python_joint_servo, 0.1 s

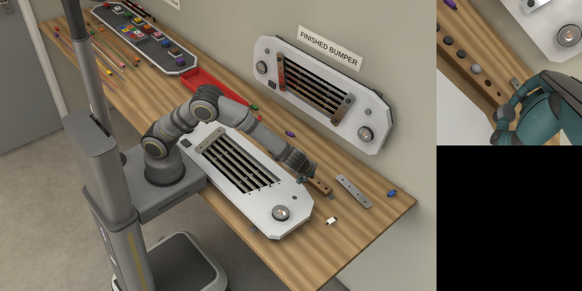R joints 60 33 6 94 45 39 -88, 417 -345 104, 0 0 -100, 100 1 0, 9, tips 15 23 90, 15 54 91, 5 37 53. Torso joints 572. Base. Camera -377 -865 1162, 44 56 -70, 78 -62 0
arm.servo_j([1.040, 0.580, 0.104, 1.649, 0.788, 0.680, -1.537])
arm.gripper.move(0.009)
arm.move_thumb(0.015, 0.023, 0.090)
arm.move_index(0.015, 0.054, 0.091)
arm.move_middle(0.005, 0.037, 0.053)
torso.move(0.572)
base.move(0.000, 0.000, 0.000)

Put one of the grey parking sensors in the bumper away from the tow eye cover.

arm.servo_j([1.142, 0.565, 0.106, 1.706, 0.816, 0.714, -1.657])
arm.gripper.move(0.000)
arm.move_thumb(0.016, 0.034, 0.086)
arm.move_index(0.017, 0.044, 0.086)
arm.move_middle(0.005, 0.038, 0.053)
